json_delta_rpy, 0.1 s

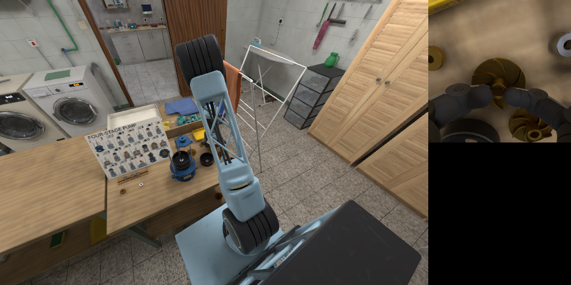R 620 -190 829, 5 -2 -100, -48 -88 0, 12, tips 0 -20 159, 30 107 171, 0 15 160, -30 103 172. Base. Camera 9 162 1632, 58 -35 -73, -51 -86 0

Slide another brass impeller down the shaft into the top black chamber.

{"arm": {"grip": 0.00, "index": {"index_x": 0.0, "index_y": -0.8, "index_z": 1.2}}}
